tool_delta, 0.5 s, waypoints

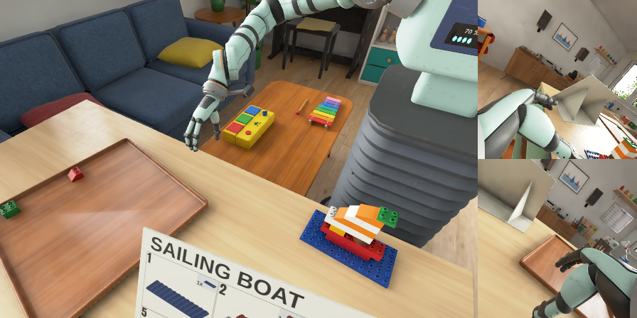R -85 436 511, 0 96 -27, -64 -21 -74, 70, tips 12 -2 105, 18 80 106, 3 81 105. L 562 397 113, -89 16 43, 43 -5 90, 81, tips 13 10 103, 18 -89 104, 3 -89 105. Base. Camera 549, 0 70 71, 100 0 0

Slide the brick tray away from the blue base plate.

R508489493497499499501t500500500i500500500 L500500500 B500500500
